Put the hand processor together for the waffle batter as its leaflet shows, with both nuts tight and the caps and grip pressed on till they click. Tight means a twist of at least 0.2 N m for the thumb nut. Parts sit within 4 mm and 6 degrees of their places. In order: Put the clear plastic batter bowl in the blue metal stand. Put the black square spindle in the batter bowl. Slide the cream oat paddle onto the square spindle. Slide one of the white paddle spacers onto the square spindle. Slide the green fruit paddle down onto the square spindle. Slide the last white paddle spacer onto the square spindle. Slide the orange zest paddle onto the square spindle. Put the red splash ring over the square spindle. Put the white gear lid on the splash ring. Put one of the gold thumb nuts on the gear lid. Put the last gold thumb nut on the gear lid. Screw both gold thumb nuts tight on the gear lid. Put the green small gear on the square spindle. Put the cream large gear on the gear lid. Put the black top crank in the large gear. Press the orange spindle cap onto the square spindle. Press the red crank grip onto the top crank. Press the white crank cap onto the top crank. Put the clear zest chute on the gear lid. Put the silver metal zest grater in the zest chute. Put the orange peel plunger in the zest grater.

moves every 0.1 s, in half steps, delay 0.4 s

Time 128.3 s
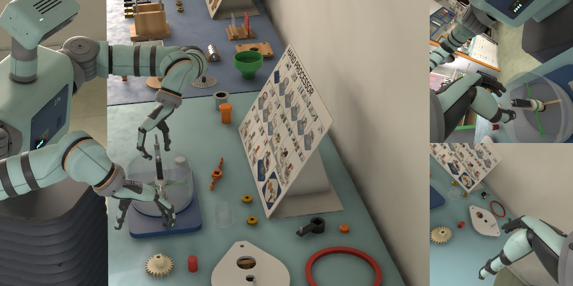C533 R459714510500600500599500511080t513490603i518589604m503589605e364686499 L458730598514597482581500559040t512487605i521435606m506434605e477714684

L508468510502480501500e502484508
L516466516503464502500
L528470523504450505500i500499500
L538476530504440505500
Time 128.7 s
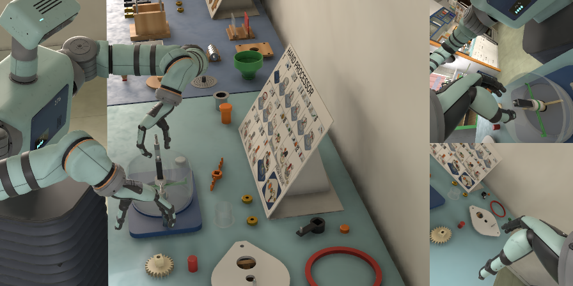C533 R459714510500600500599500511080t513490603i518589604m503589605e364686499 L459728598513598483579500561041t512488605i520434606m506434605e477713684

L545484537504434508500
L550490541503434509500
L552498540502434508500
L552508540502434508500
